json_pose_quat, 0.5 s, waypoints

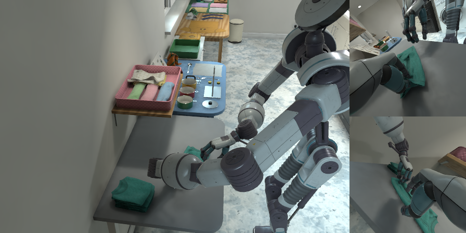R 457 89 819, 37 17 -91, 86 29 41, 50, tips 21 23 153, 30 93 155, 6 93 155. L 631 198 770, -4 -17 -98, 26 95 -17, 0, tips 22 -54 151, 29 -71 154, 6 -64 151. Base. Camera 456 1285 1892, 13 -82 -56, -99 -15 -1
{"right": {"position": [0.457, 0.089, 0.819], "rotation": [0.104, 0.565, 0.798, 0.183], "gripper": 0.050, "thumb": [0.021, 0.023, 0.153], "index": [0.030, 0.093, 0.155], "middle": [0.006, 0.093, 0.155]}, "left": {"position": [0.631, 0.198, 0.770], "rotation": [0.011, -0.133, -0.987, 0.086], "gripper": 0.000, "thumb": [0.022, -0.054, 0.151], "index": [0.029, -0.071, 0.154], "middle": [0.006, -0.064, 0.151]}, "base": [0.000, 0.000, 0.000]}

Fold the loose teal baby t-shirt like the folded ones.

{"left": {"position": [0.629, 0.194, 0.785], "rotation": [0.013, -0.133, -0.987, 0.089], "thumb": [0.025, -0.078, 0.140], "index": [0.029, -0.050, 0.146], "middle": [0.007, -0.060, 0.150]}}
